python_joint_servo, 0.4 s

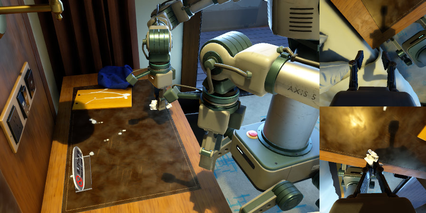R joints 74 34 -72 113 63 -98 63, 465 -104 589, -1 1 -100, 17 -99 -1, 2. L joints 102 58 -87 122 84 -89 19, 466 233 690, 1 -1 -100, -72 -70 0, 50. Torso joints 121. Base. Camera 689 578 1090, -25 -78 -58, -95 31 -1
right.servo_j([1.296, 0.589, -1.250, 1.969, 1.099, -1.710, 1.092])
right.gripper.move(0.002)
left.servo_j([1.773, 1.005, -1.512, 2.134, 1.475, -1.555, 0.328])
left.gripper.move(0.050)
torso.move(0.121)
base.move(0.000, 0.000, 0.000)

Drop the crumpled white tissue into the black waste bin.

right.servo_j([1.228, 0.871, -1.196, 2.111, 1.211, -1.604, 0.915])
right.gripper.move(0.000)
left.servo_j([1.770, 1.005, -1.514, 2.133, 1.473, -1.552, 0.328])
torso.move(0.122)
